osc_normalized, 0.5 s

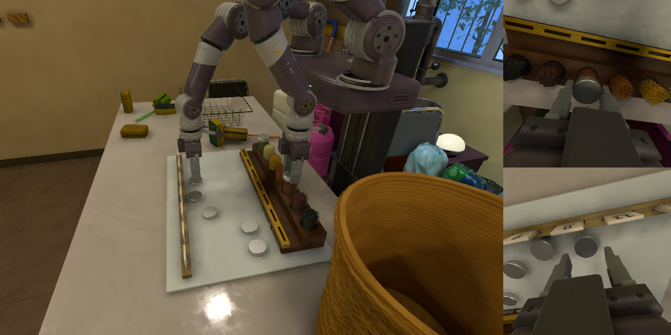R 489 -3 63, -1 0 -100, 0 -100 0, 59. L 217 176 127, 0 0 -100, 0 -100 0, 47. Base. Camera 512 809 582, -22 -81 -54, -97 24 3

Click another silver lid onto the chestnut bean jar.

[0.015, 0.005, -0.075, 0.000, 0.000, 0.000, -0.26, -0.007, -0.003, 0.004, 0.000, 0.000, 0.000, 0.20, 0.000, 0.000, 0.000]
